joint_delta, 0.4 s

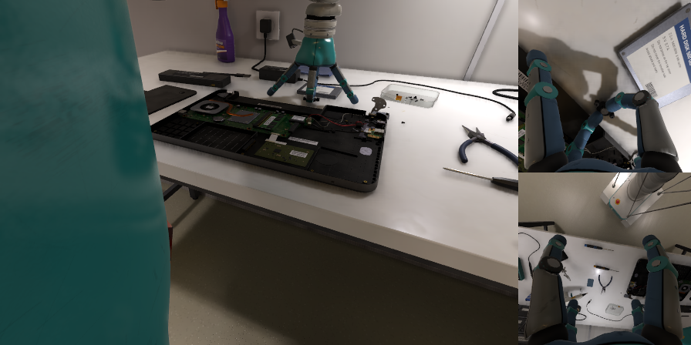R joints 118 27 -74 77 115 -97 -12, 418 22 316, 0 0 -100, 0 100 0, 126, tips 0 -73 123, 72 0 123, 0 72 123, -72 0 123. L joints 46 66 -41 72 -104 86 55, 504 513 10, 0 1 -100, 71 70 1, 11, tips 0 11 111, 92 0 113, 0 -13 111, -91 0 113. Torso joints 363. Camera 122 76 210, 41 71 -57, 87 -50 0

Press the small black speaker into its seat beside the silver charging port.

L523515507542513539536489t500499499i500500500m500504498r500500500
